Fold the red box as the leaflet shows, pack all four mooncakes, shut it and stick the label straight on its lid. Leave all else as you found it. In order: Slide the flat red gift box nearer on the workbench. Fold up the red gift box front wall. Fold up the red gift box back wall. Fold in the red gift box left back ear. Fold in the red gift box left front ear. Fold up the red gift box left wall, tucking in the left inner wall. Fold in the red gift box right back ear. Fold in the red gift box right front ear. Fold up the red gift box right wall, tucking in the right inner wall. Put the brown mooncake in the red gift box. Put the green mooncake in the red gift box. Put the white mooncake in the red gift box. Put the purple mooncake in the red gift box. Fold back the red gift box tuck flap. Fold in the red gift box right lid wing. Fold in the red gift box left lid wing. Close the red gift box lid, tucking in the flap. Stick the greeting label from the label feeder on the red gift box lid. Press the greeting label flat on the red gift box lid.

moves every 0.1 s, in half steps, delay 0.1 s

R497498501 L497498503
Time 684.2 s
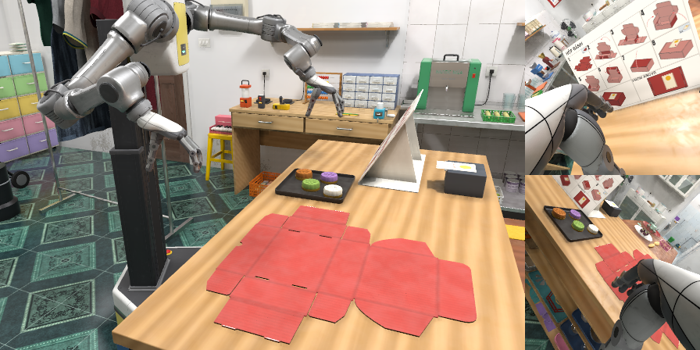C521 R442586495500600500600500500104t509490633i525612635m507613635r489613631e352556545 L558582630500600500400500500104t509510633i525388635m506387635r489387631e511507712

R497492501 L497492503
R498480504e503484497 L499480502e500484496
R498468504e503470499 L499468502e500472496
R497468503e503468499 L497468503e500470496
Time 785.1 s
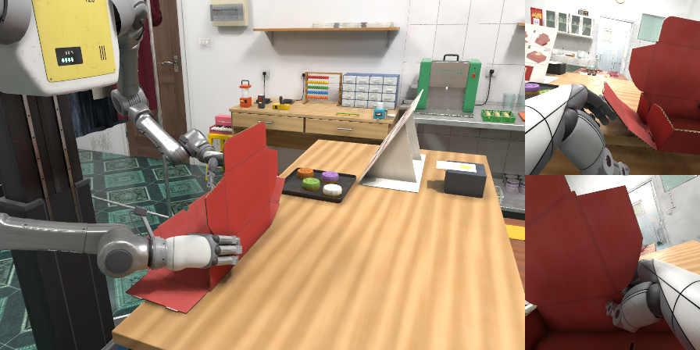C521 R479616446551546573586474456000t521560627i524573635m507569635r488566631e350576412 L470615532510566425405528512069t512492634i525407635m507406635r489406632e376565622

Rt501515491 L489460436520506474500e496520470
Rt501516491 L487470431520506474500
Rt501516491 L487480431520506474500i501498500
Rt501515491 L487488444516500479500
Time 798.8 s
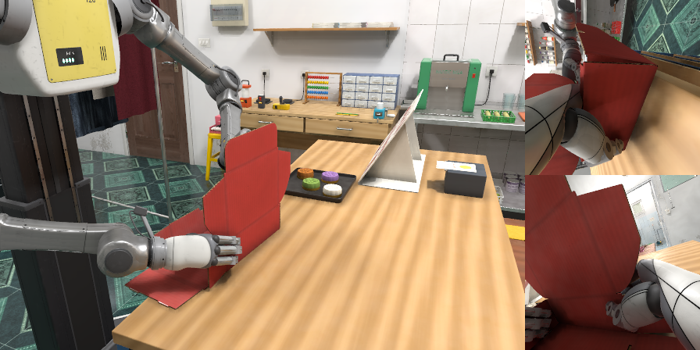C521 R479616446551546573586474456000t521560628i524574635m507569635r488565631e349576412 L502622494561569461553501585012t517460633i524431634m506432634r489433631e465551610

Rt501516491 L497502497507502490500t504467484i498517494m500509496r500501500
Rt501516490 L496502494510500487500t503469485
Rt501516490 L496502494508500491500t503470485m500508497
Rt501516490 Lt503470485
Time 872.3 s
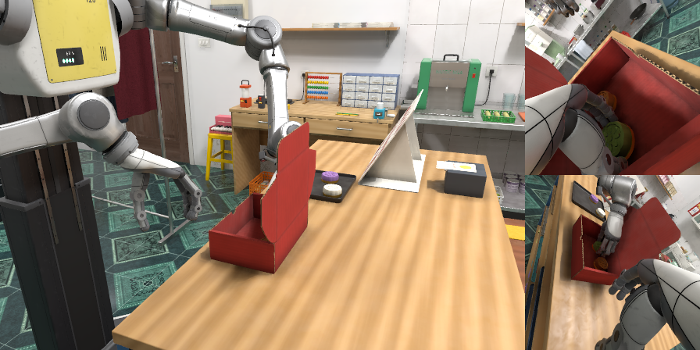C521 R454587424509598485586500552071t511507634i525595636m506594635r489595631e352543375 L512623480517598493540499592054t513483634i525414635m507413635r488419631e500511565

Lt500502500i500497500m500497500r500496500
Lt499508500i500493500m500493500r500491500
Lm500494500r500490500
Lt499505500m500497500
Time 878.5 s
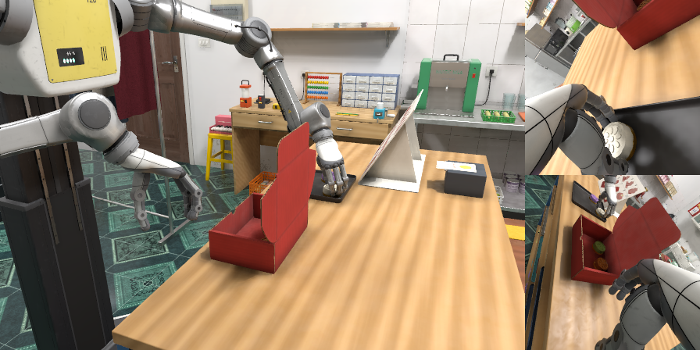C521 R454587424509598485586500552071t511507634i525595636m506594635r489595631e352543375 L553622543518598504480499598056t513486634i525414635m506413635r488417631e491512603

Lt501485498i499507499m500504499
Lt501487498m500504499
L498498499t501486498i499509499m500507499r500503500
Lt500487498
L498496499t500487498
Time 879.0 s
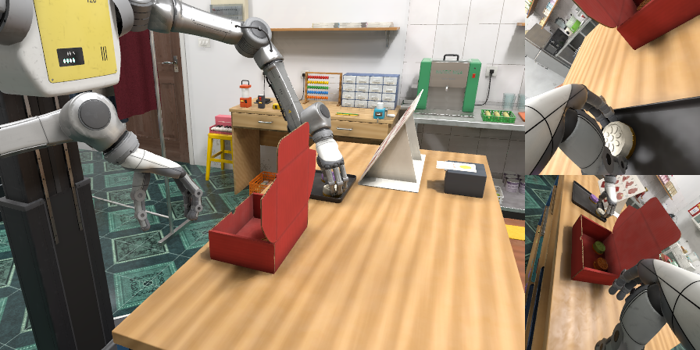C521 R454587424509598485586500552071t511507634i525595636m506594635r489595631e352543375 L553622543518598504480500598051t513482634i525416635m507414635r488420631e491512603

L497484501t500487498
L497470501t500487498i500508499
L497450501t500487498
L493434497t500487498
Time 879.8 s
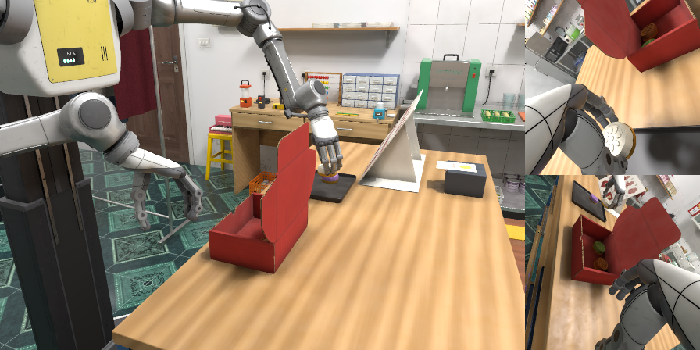C521 R454587424509598485586500552071t511507634i525595636m506594635r489595631e352543375 L546602540519598503485500599050t513482634i525416635m507415635r488421631e491495609

L413464440501516503500t500487498
L415474434499516502500t500487498
L417480431499516502500t500487498
L419484431499516502500t500487498
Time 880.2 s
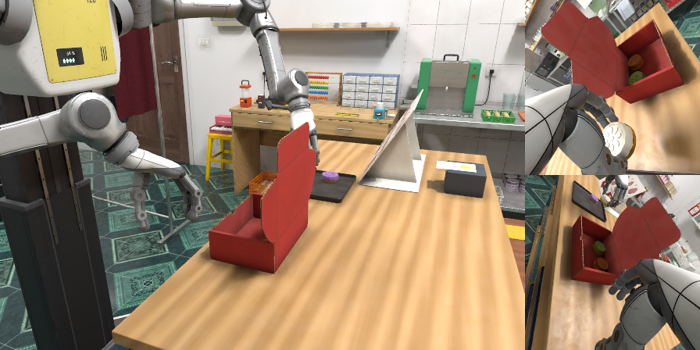C521 R454587424509598485586500552071t511507634i525595636m506594635r489595631e352543375 L528595527519598501497499600050t513482634i525416635m507415635r488421631e491487610

L423488431500516500500t500487498
L426492430500516500500t500487498
L429496427499514502500t500487498
L434498427499514502500t500487498
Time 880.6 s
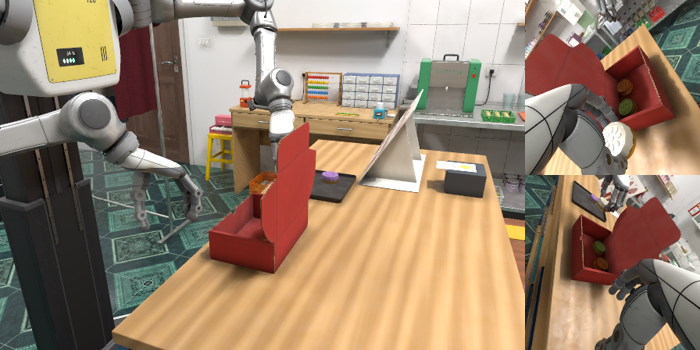C521 R454587424509598485586500552071t511507634i525595636m506594635r489595631e352543375 L512593512519598499508499600050t513482634i525416635m507415635r488421631e494486604

L437498429499516502500t500487498
L439500430500516500500t500487498
L441502430500516500500t500487498
L447504431500514500500t500487498
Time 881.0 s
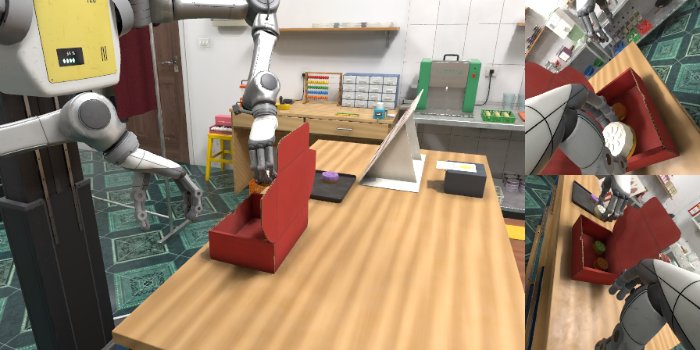C521 R454587424509598485586500552071t511507634i525595636m506594635r489595631e352543375 L500593496518598498519499598050t513482634i525416635m507415635r488421631e498489592

L452504431500514500500t500487498
L454506432500516500500t500487498
L458508431497516501500t500487498
L464510432497514501500t500487498
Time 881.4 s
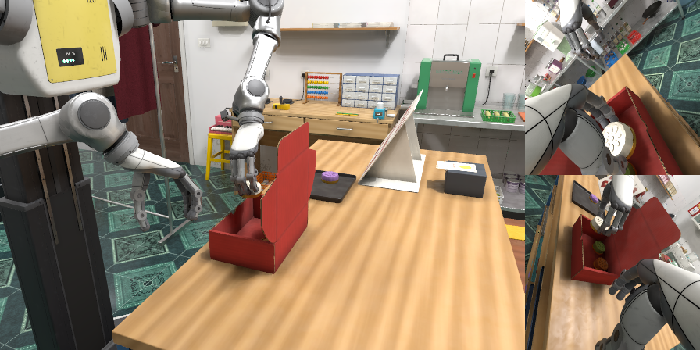C521 R454587424509598485586500552071t511507634i525595636m506594635r489595631e352543375 L490595481517598496530498595050t513482634i525416635m507415635r488421631e502491576

L478516436500514500500t499487498
L489520441500514500500t499487498
L496514463498510499500t499487498
Lt499487498
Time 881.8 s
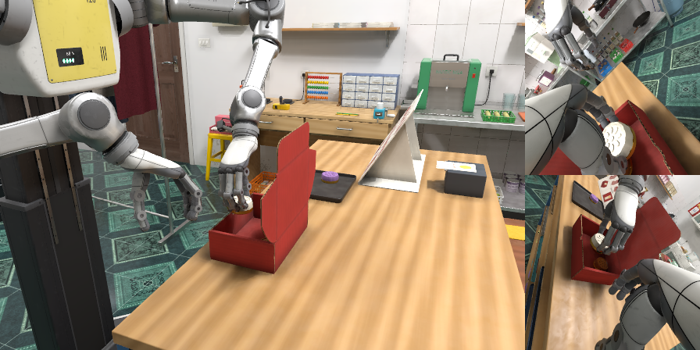C521 R454587424509598485586500552071t511507634i525595636m506594635r489595631e352543375 L486599467516599494539499592050t513482634i525416635m507415635r488421631e503494561

Lt499487498
Lt499487498
Lt499487498
Lt499487498
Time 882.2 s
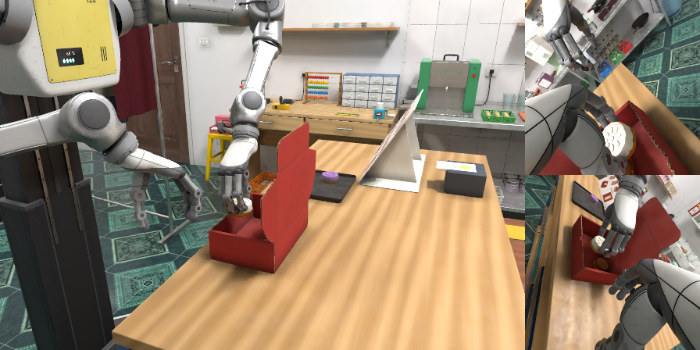C521 R454587424509598485586500552071t511507634i525595636m506594635r489595631e352543375 L486599467517598493540499592050t513482634i525416635m507415635r488421631e503495559

L499498502t499487498
L500498504t499487498
Lt499487498
Lt499487498
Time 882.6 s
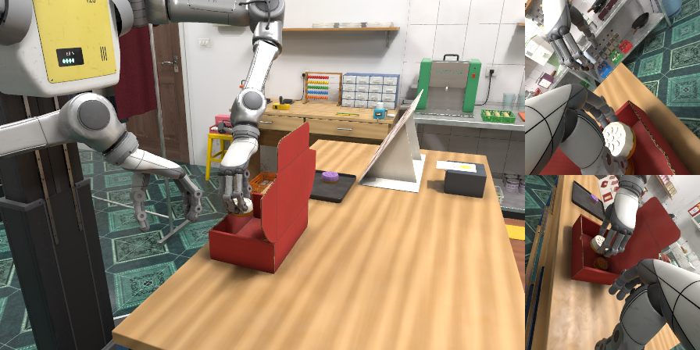C521 R454587424509598485586500552071t511507634i525595636m506594635r489595631e352543375 L486599467517598494540499592050t513482634i525416635m507415635r488421631e503495560

Lt499487498
Lt499487498
L499516502t499487498
L502548501t499487498
L504572502t499487498
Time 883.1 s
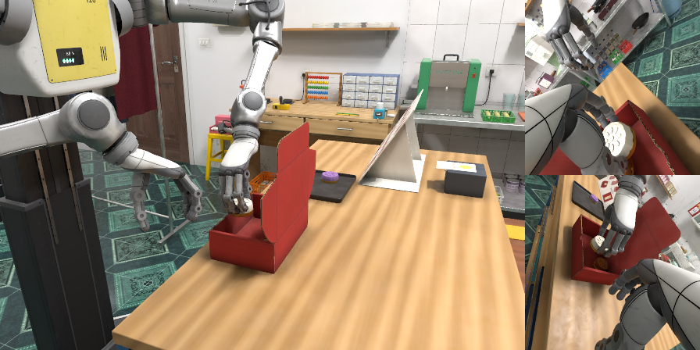C521 R454587424509598485586500552071t511507634i525595636m506594635r489595631e352543375 L486601467517598494540499592050t513482634i525416635m507415635r488421631e502496560

L501580503t499487498
L501570503t499487498
L499556502t499487498
L498540504t499487498
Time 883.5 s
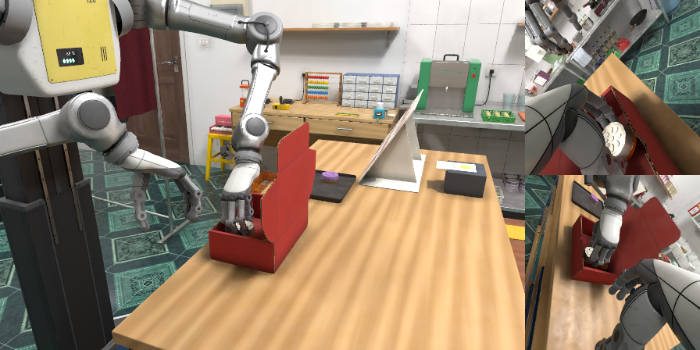C521 R454587424509598485586500552071t511507634i525595636m506594635r489595631e352543375 L487616467516599494540499592050t513482634i525416635m507415635r488421631e500511559

L497526503t499487498
L499514502t499493500i500504500m500503500
L499506502t500499500i500499500m500500501
Lt500500499m500499500r500499500
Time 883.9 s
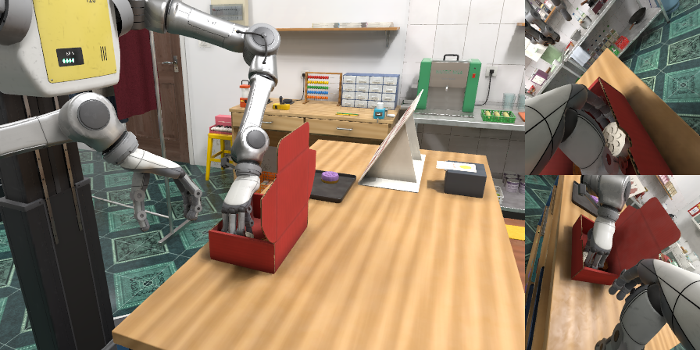C521 R454587424509598485586500552071t511507634i525595636m506594635r489595631e352543375 L487623467516598493540499592051t513483634i525417635m507415635r488421631e498517559

Lt500500499i500499500m500499500
Lt500501500i500499500m500499499r500498500
Li500499500m500499500r500498500
Lt499504501i500495500m500495500r500494500
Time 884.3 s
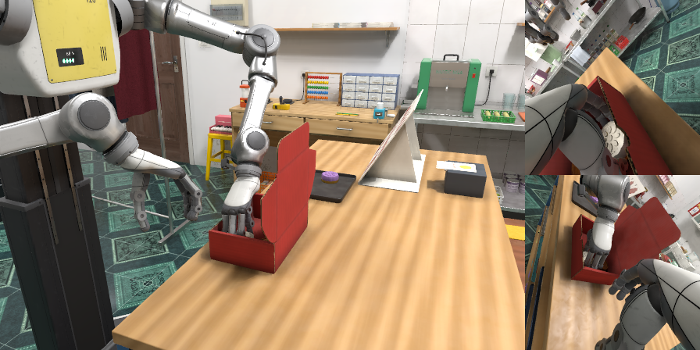C521 R454587424509598485586500552071t511507634i525595636m506594635r489595631e352543375 L487624467516598493540499592055t513485633i526414635m507413635r488420631e498517559

Lt499507500i500493500m500493500r500489500
Lt499505500m500495500r500489500
Li499497500
hold
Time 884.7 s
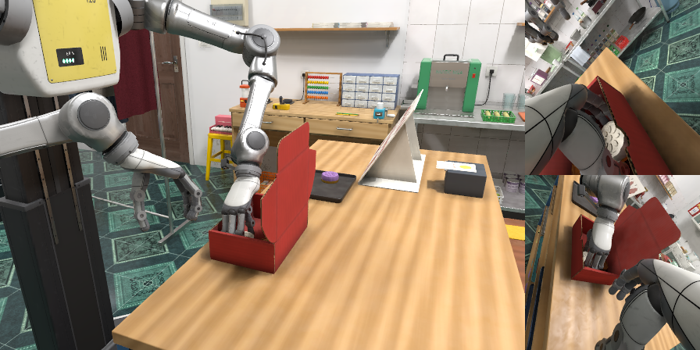C521 R454587424509598485586500552071t511507634i525595636m506594635r489595631e352543375 L487624467517598493540499592067t512491634i526408635m507407635r488410631e498517559

R499498502
hold
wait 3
L499486502
L499464502
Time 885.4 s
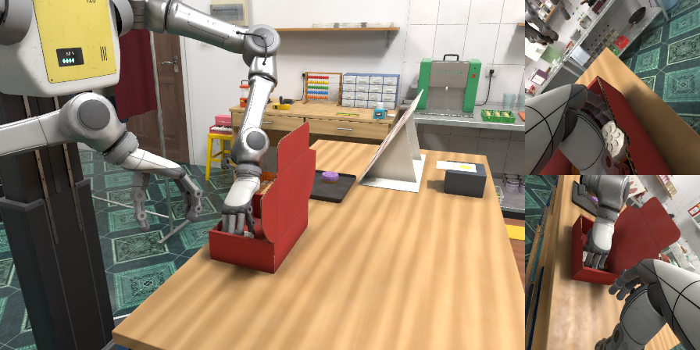C521 R454587424509598485586500552071t511507634i525595636m506594635r489595631e352543375 L487623467517598494540499592068t512491634i525407635m507407635r488407631e498517559

L497438503
L492414503
L497406521500496500500t500502500i500498500m500498500r500498500
L511412549502490501500
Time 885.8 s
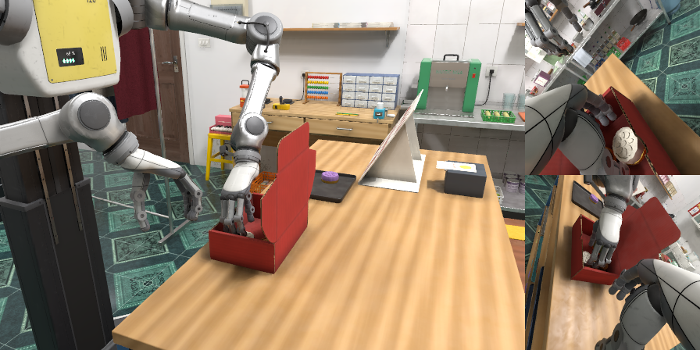C521 R454587424509598485586500552071t511507634i525595636m506594635r489595631e352543375 L486612467517598493540499592068t512491634i525407635m507407635r488407631e501507560

L527430577502486501500
L541452595500486500500
L550472601500486500500
L552480601500486500500
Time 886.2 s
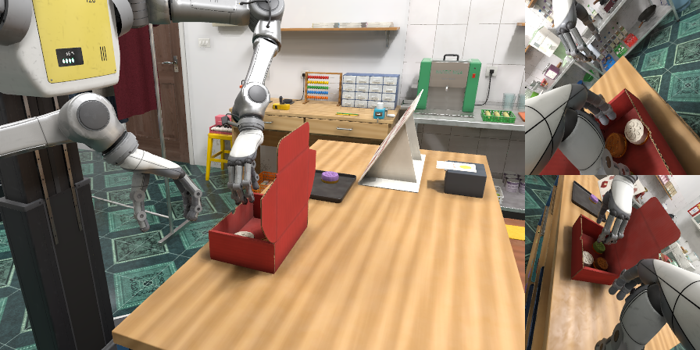C521 R454587424509599485586500552071t511507634i525595636m506594635r489595631e352543375 L492597481518598495532499595072t512493634i525405635m507405635r488405631e502493576

L553486598502486501500
L552490595502486501500
L553492593500486500500
L554496591500486500500
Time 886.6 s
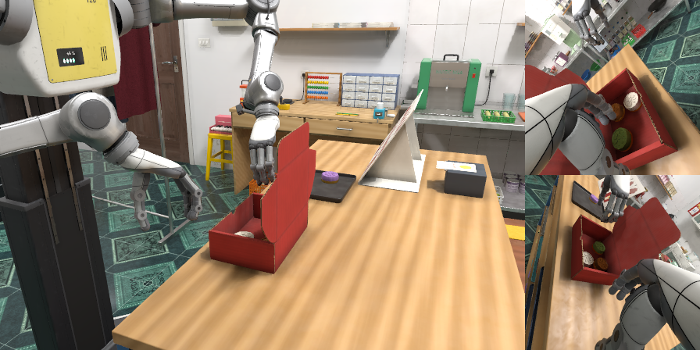C521 R454587424509598485586500552071t511507634i525595636m506594635r489595631e352543375 L503593502518598497522499598072t512493634i525405635m507405635r488405631e498488594

L555498590500484500500
L554498587502484501500
L552500584502486501500
L553500582500486500500
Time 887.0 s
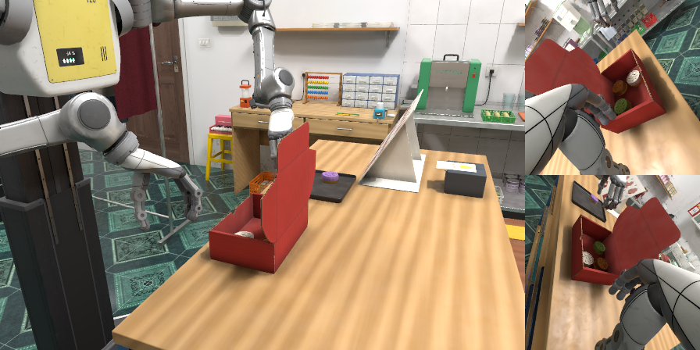C521 R454587424509598485586500552071t511507634i525595636m506594635r489595631e352543375 L515593521518598499511499599072t512493634i525405635m507405635r488405631e492485608

L552502580500484500500
L551504577501484498500
L549506576501486498500
L550506575500486500500
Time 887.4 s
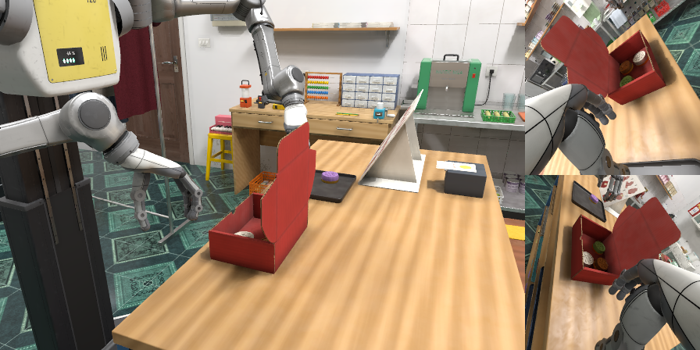C521 R454587424509598485586500552071t511507634i525595636m506594635r489595631e352543375 L527594538518598500500500600072t512493634i525405635m507405635r488405631e487483616

L551506573500486500500
L549508567501486498500
L550510566501484498500
L551512564501484498500
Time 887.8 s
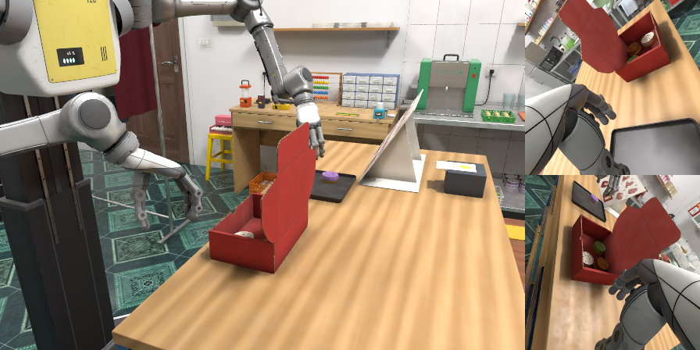C521 R454587424509598485586500552071t511507634i525595636m506594635r489595631e352543375 L538595553518598502490500600072t512493634i525405635m507405635r488405631e484484620

L547516562501486498500
L547518558501486498500
L545528551500486500500
L543538541500486500500
